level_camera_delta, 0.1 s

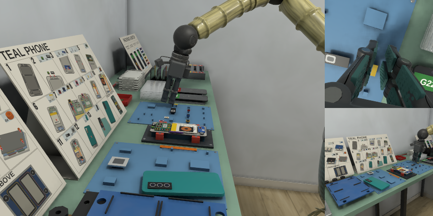R 37 302 970, -21 98 2, 11 0 99, 16. Camera 338, 1 34 94, 100 -4 0

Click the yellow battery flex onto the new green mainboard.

R500505500
